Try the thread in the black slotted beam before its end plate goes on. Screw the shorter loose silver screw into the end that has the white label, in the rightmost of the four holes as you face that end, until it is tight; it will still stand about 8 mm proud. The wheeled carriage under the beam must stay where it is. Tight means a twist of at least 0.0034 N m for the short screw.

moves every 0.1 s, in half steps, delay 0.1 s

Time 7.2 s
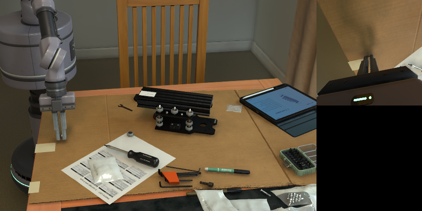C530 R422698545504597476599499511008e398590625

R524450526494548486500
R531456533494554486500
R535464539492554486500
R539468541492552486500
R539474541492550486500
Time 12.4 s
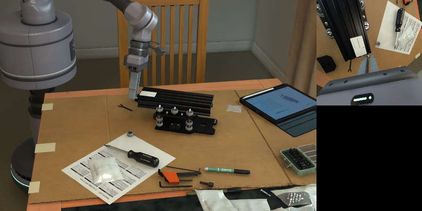C530 R480678575485595473477471407008e433596647

R496500500
hold
R498500500
hold
hold
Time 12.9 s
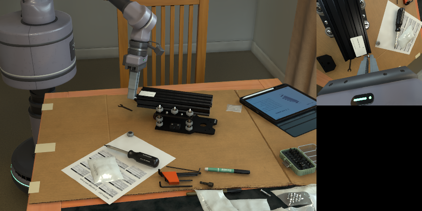C530 R479678575486595473478471407008e433595647

hold
R500500500500500500512
hold
hold
hold
hold
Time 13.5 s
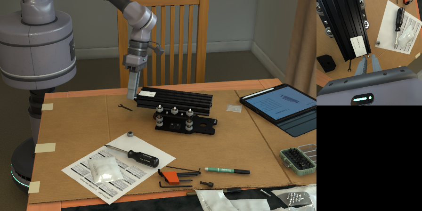C530 R479678575486595474477471407020e433595647

R500500500502498496500
R500500500506498492500
R502500500512498482500
R502502500516494472500
R502502500521494460500
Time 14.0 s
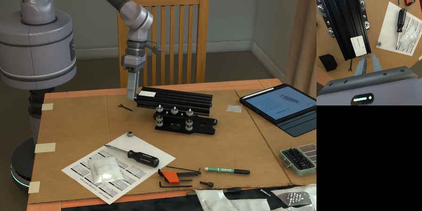C530 R479679576492597478477477406020e430591645

R502502502523496454500
R504500500519498450500
R504498500515498450500
R502498500511500452500
R502498498507502454500
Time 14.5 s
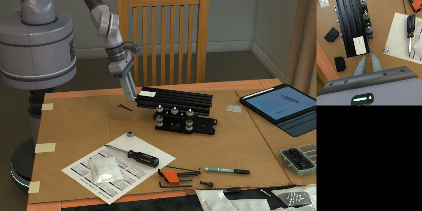C530 R480679576532594493477501403020e417580639

R502498498503504458500
R502498498501504460500
R502500498497504462500
R502500498495504464500
R502498500491504466500
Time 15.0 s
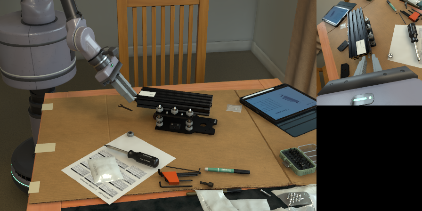C530 R481679576567574492476511403020e407577634

R502498498487504466500
R502500498485502466500
R502500498481502466500
R502498498475502464500
R502498498471500464500
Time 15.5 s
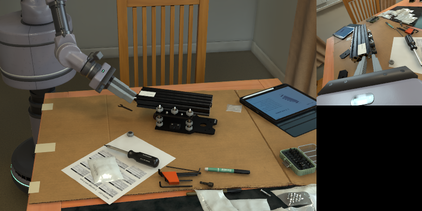C530 R481679575584551482476505403020e404580632

R502496498465498463500
R502496498461496463500
R500498500463494467500
R500498502464494471500
R500498502470494477500
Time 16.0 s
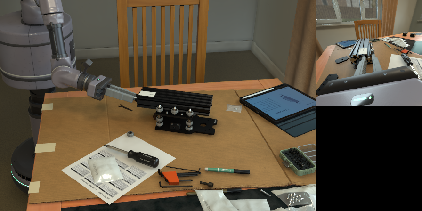C530 R482678575595517473477480405020e403595626

R502500502478494486500
R502500502488496492500
R500498502494498494500
hold
R500500500
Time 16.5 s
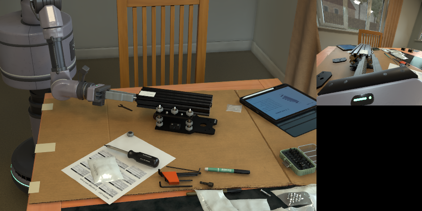C530 R482678575597501475477466409020e403606625

hold
hold
R500500500472500506500
R500500500442500513500
R502500500418500519500
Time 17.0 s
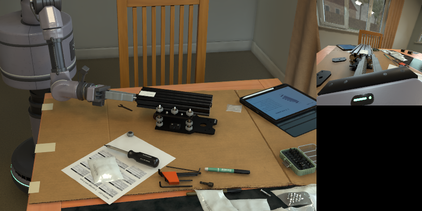C530 R482678575597500476478458412020e403606624

R502500500402500522500
R500500500394500524500
R498500500392500526500
R500500500392500526500
R500500500392500524500
